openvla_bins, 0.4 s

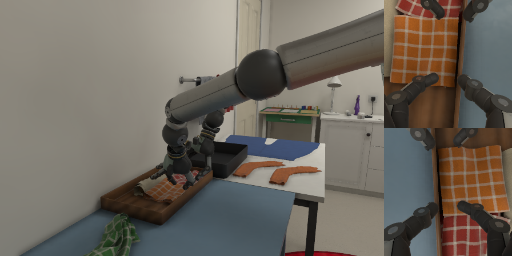R 3 177 1023, -36 92 -15, -88 -28 38, 26, tips 0 -22 145, 23 102 129, 0 21 147, -23 101 131. L -44 194 932, 2 77 64, 88 29 -37, 26, tips 0 23 145, 23 -103 128, 0 -21 146, -23 -97 134. Camera 448, 0 -98 -19

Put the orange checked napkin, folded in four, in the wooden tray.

132 117 124 128 128 128 54 128 128 128 128 128 128 128 128 128 128 128 128 131 118 124 128 128 128 53 128 128 128 128 129 129 128 128 128 128 128 128
